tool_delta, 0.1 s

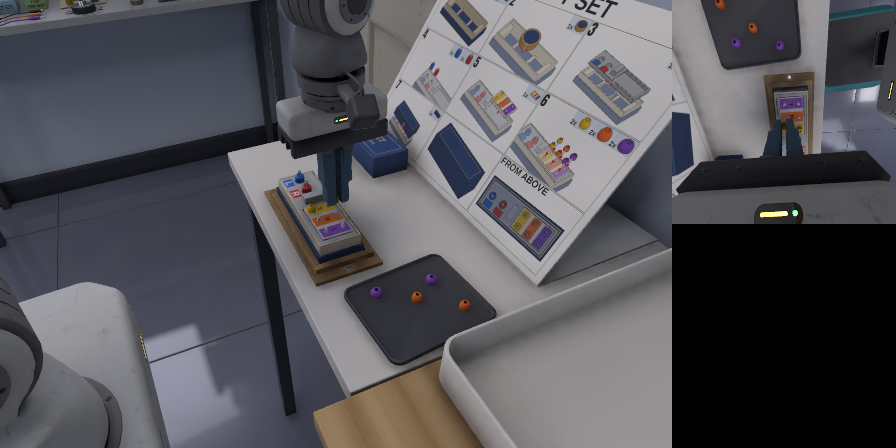R -8 342 477, 1 100 0, -91 1 -42, 5. Camera 417, -1 64 77, 100 2 0

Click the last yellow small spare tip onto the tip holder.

R481502509499500501498
